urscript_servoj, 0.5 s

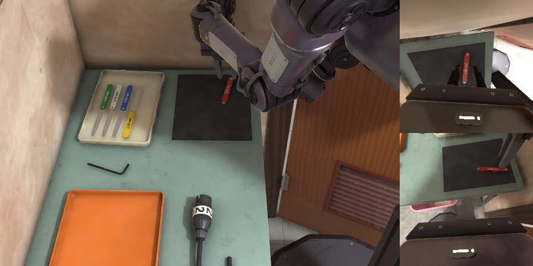R joints -20 7 -29 105 -21 -47 -9, 345 58 64, 34 53 -78, 84 -54 0, 0. L joints 21 -6 0 64 -46 -90 7, 515 106 47, -8 -9 -99, -66 -74 12, 28. Torso joints 850. Base. Camera -348 613 895, 61 -30 -73, -46 -89 -3
servoj([-0.3568, 0.1260, -0.5061, 1.8378, -0.3663, -0.8176, -0.1588]) # right
rq_move(255) # right
servoj([0.3699, -0.0968, -0.0066, 1.1202, -0.8004, -1.5637, 0.1217]) # left
rq_move(189) # left
set_torso([0.850])
set_base([0.000, 0.000, 0.0000])

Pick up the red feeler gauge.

rq_move(254) # right
servoj([0.3767, -0.0987, -0.0381, 1.0993, -0.7824, -1.5454, 0.1310]) # left
set_base([0.000, 0.000, 0.0002])
